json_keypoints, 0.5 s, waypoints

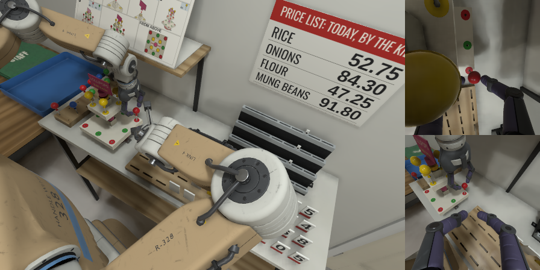R 412 2 1071, 45 62 -64, 81 -59 0, 17, tips 0 -17 146, 0 17 146. L 481 166 987, 15 11 -98, 98 13 17, 29, tips 0 24 146, 0 -22 147. Base. Camera 118 -365 1617, 55 32 -77, 62 -78 12
{"right": {"points": [358.1, -72.1, 1147.4, 397.4, 13.4, 1070.6, 427.2, -8.5, 1070.5], "thumb": [0.0, -17.0, 145.7], "index": [0.0, 16.6, 146.4]}, "left": {"points": [462.7, 152.5, 1104.3, 505.0, 169.4, 990.6, 457.0, 163.1, 982.4], "thumb": [0.0, 23.8, 145.8], "index": [0.0, -22.0, 146.5]}, "base": [0.0, 0.0, 0.000]}

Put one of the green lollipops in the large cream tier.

{"right": {"points": [358.2, -71.9, 1148.1, 396.8, 13.4, 1070.7, 427.1, -8.4, 1070.8], "thumb": [0.0, -17.2, 145.3], "index": [0.0, 16.2, 145.6]}, "left": {"points": [465.8, 150.2, 1131.8, 528.2, 181.5, 1030.3, 477.5, 168.7, 1010.6], "thumb": [0.0, 26.7, 146.0], "index": [0.0, -25.3, 146.6]}, "base": [0.1, 0.1, -0.001]}
